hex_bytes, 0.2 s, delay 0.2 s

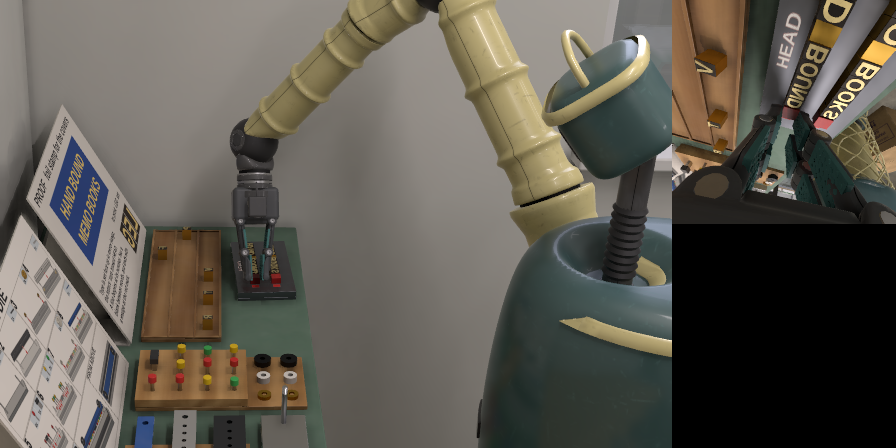R -91 950 1762, 7 88 -46, 99 1 15, 16. Base. Camera 997, 2 43 90, 100 -5 0

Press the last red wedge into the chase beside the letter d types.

7F680A7FD800800800FF9800800800
